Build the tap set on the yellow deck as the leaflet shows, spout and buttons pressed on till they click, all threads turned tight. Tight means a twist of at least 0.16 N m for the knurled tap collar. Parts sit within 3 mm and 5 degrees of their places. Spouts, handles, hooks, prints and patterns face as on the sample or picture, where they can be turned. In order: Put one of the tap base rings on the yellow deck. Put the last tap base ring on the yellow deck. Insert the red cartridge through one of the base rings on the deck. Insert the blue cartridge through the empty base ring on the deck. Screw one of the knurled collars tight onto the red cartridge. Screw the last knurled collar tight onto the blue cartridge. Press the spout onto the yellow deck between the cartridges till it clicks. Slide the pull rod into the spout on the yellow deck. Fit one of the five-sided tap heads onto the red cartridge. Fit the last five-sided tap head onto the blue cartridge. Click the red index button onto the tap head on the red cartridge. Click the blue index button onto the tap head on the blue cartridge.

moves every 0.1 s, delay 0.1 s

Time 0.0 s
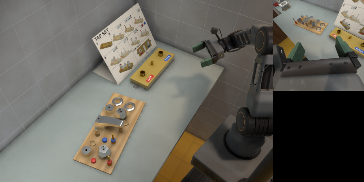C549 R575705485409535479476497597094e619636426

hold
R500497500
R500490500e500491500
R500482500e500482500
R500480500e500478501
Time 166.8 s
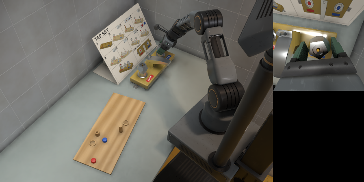C549 R539752554452587513526499596068e579656482

R500483500
R499468498
R496459492500499500500
R487464473500495500500
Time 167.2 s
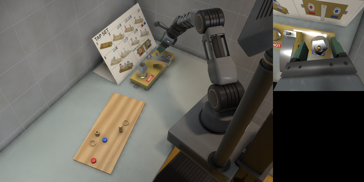C549 R538742554452587514526499596068e579649477

R478477454500492500500
R472489444500490500500
R471497442499489500500
R471502441499490500500
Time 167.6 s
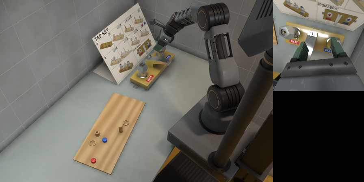C549 R530733538451587509517499599068e577639467

R471504441500490500500
R471505441500489500500
R471506441499489500500
R471506441499489500500
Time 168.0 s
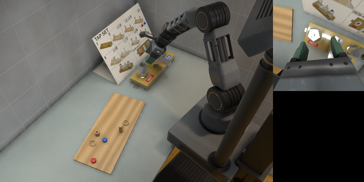C549 R517734512450587502501499600068e573633456

R472505441500489500500
R472504442500490500500
R472504442499490500500
R471505442499490501500
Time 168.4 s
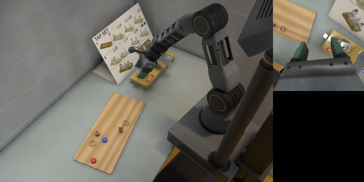C549 R503737484451587493484499599068e567630445

R471505442500489501500
R471505442500489500500
R471504441499490500500
R472505442499490500500
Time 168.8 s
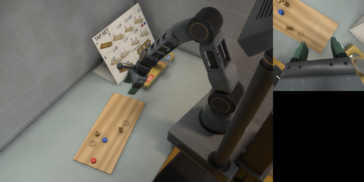C549 R490739458453587485469499595068e560630437

R472505442500489500500
R471504442500490501500
R471504441499490501500
R471504442499490500500
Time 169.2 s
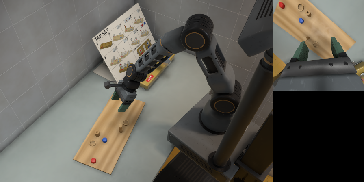C549 R478741433456587478455499589068e552632428

R471505442499490500500
R470505441499489501500
R470506442500489501500
R471509443500490500500
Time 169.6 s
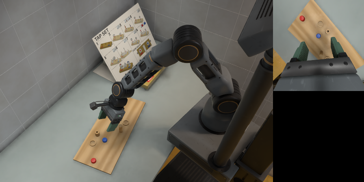C549 R467743410459587472443500582068e545636421

R472512444499490500500
R475518451499491500500
R480522461500493501500
R487520476500496501500
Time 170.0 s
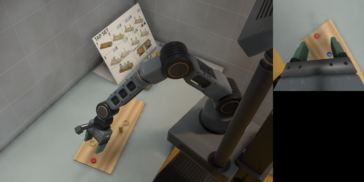C549 R455749387464587466431500573068e535646411

R494515490
R498508498499500500500
R499503500
hold
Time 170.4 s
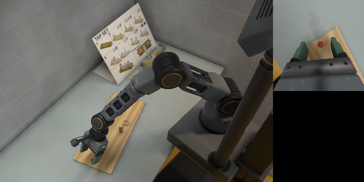C549 R452755380465587465429500570068e531652408

hold
hold
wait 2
R500506500500500500470
R500513500
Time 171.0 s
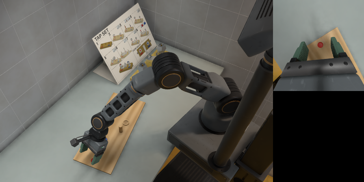C549 R452755380465587465429500570068e531653408

R500522500500499500500
R500527501
R500523501
R500514500
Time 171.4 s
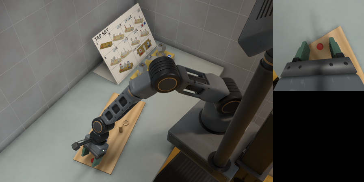C549 R452764380465587464428500570055e527658408

R500506500
hold
hold
hold
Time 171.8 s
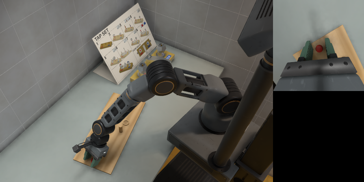C549 R452768380465587464428500570038e526660408

R501500500500500500462
hold
R500500500
hold
hold
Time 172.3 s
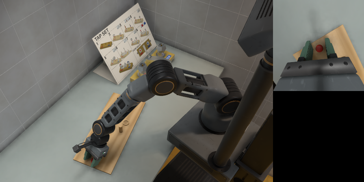C549 R452768380465587464428500570035e526660408

hold
hold
hold
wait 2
R500493500
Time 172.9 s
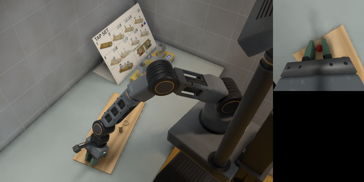C549 R452768380465587464428500570022e526660408

R501484502500501500500
R504474510500502500500
R509468521500505500500
R515472538500509500500
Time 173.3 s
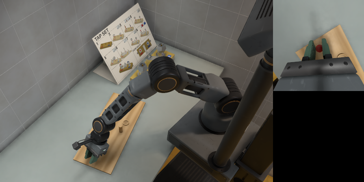C549 R453762382464587465429500571022e528656409

R521479551500511500500
R523485558500513499500
R524489559500513499500
R525490560500514500500
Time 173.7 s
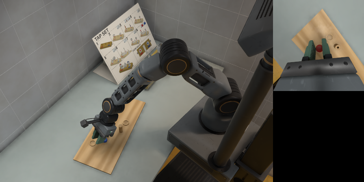C549 R461751402459586471441500581022e537643418

R525491560501514500500
R524491560501514500500
R524491560500513500500
R525491560500513499500
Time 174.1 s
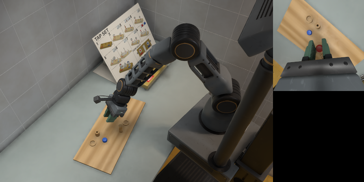C549 R472746431453586481461500592022e549635430

R525491560500514499500
R524491560501514500500
R524491560501514500500
R524491560500514500500
